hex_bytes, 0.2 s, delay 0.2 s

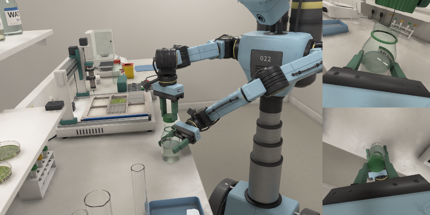R 8 426 1009, 1 100 -1, -67 1 74, 45. L -1 549 1003, -73 26 -63, -65 1 76, 69. Camera 1459, -2 36 93, 100 5 0

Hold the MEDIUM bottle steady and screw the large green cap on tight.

800803859800800800AEB800801800800800800759
